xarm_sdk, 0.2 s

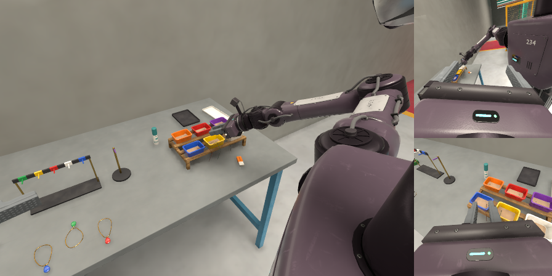R 489 -583 194, 86 3 -52, 5 -100 3, 24. L 350 101 502, -33 -94 -7, -90 33 -28, 110. Base. Camera 147 136 730, 37 -72 -58, -89 -46 0
right.set_servo_cartesian([489.0, -583.1, 194.3, 176.9, -58.8, 5.3])
right.set_gripper_position(187)
left.set_servo_cartesian([349.7, 100.8, 502.2, -104.4, -73.4, 174.6])
left.set_gripper_position(850)
base.move(0.0, 0.0, 0.0)

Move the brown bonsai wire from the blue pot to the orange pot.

right.set_servo_cartesian([508.4, -589.5, 150.8, 177.1, -58.7, 2.7])
left.set_servo_cartesian([349.8, 100.7, 502.1, -104.3, -73.3, 174.5])
base.move(-0.1, -0.1, 0.0)
